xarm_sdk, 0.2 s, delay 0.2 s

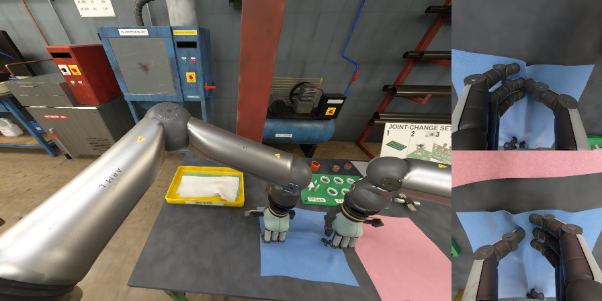R 409 -330 6, 0 0 -100, -100 -3 0, 10, tips 0 -11 144, 23 12 146, 0 16 146, -23 12 146. L 407 -124 6, 2 -1 -100, 100 4 2, 0, tips 0 6 141, 23 -19 145, 0 -9 145, -23 -8 145. Base. Head 6 37. Camera 141 6 560, 79 8 -61, 10 -100 0
right.set_servo_cartesian([409.0, -330.0, 5.8, 179.7, 0.3, -88.2])
right.set_gripper_position(68)
right.move_thumb(0.0, -11.4, 143.6)
right.move_index(23.0, 12.4, 145.9)
right.move_middle(0.0, 16.3, 145.7)
right.move_ring(-23.0, 11.9, 146.3)
left.set_servo_cartesian([407.3, -123.8, 5.8, 178.7, 0.4, 92.2])
left.set_gripper_position(0)
left.move_thumb(0.0, 5.6, 140.8)
left.move_index(23.0, -18.8, 144.9)
left.move_middle(0.0, -9.5, 145.0)
left.move_ring(-23.0, -8.0, 144.6)
base.move(0.0, 0.0, 0.0)
head.move(5.6, 37.3)

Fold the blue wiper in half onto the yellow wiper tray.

right.set_servo_cartesian([409.0, -330.0, 5.7, 179.7, 0.3, -88.2])
right.set_gripper_position(0)
right.move_thumb(0.0, -6.3, 142.6)
right.move_index(23.0, 7.6, 144.8)
right.move_middle(0.0, 12.5, 145.4)
right.move_ring(-23.0, 6.4, 144.6)
left.set_servo_cartesian([407.0, -123.9, 5.8, 178.7, 0.5, 92.2])
left.move_thumb(0.0, 5.1, 142.3)
left.move_index(23.0, -17.1, 145.0)
left.move_middle(0.0, -6.5, 145.0)
left.move_ring(-23.0, -6.3, 144.5)
base.move(0.0, -0.2, 0.0)
